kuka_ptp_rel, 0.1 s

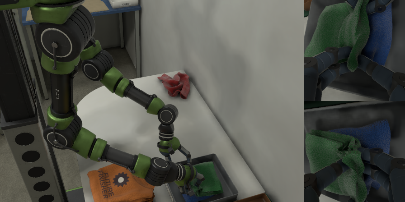R joints 30 -17 90 69 -31 102, 449 -331 62, 42 5 -91, -91 1 -42, 4, tips 0 -10 142, 12 10 144, -12 11 144. L joints -44 18 55 31 -66 12, 451 -234 65, 43 -58 -70, -86 -1 -52, 2, tips 0 10 142, 12 -11 144, -12 -8 143. Torso joints 778. Base. Camera 61 -1000 1152, 23 72 -65, 95 -30 0

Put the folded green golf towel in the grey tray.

R: PTP_REL {A1 0.25, A2 0.13, A3 -0.30, A4 0.82, A5 -0.26, A6 -0.74}
R: GRIP(0.0)
L: GRIP(0.0)
